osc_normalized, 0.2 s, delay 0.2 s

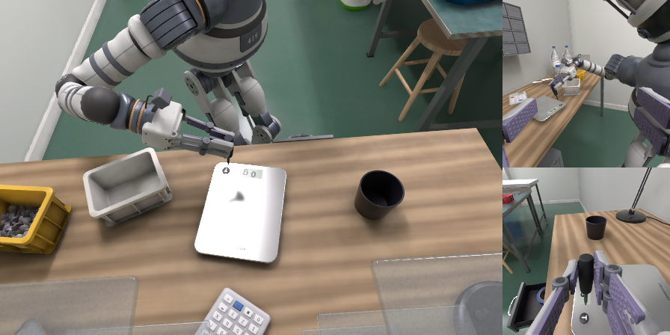R 325 -344 516, 77 53 -36, 56 -83 -2, 20. L 330 71 646, -41 -91 -7, -91 41 -4, 120. Camera 626 -557 978, -40 37 -84, 74 67 -6

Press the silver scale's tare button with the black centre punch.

[-0.023, -0.009, -0.054, 0.005, -0.025, -0.014, 1.00, 0.000, 0.000, 0.000, 0.000, 0.000, 0.000, -1.00]
